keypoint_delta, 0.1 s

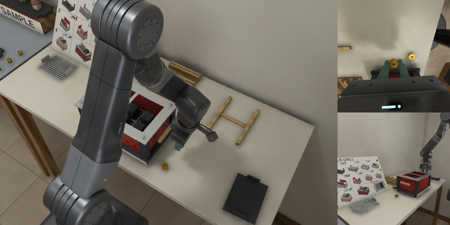R 55 907 596, -12 99 7, -52 0 -86, 25. Base. Camera 984, 1 78 63, 100 -2 0

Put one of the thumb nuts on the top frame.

R498451523478500472513500510 B500500500
